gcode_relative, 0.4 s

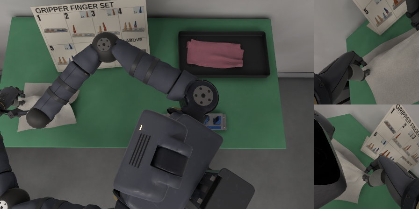R 532 22 79, 0 0 -100, 56 -83 0, 0, tips 15 41 123, 16 57 124, 7 45 64, -10 42 57, -22 41 52. L 684 109 40, 0 0 -100, -54 84 0, 0, tips 15 -45 123, 16 -60 125, 6 -45 63, -10 -43 56, -22 -42 51. Base. Camera 65 22 1040, 13 -21 -97, -83 -55 0

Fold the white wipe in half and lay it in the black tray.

T2 G91 G1 X0.1 Y-0.7 Z35.3
T2 M100 (middle) 0.0 0.1 1.0
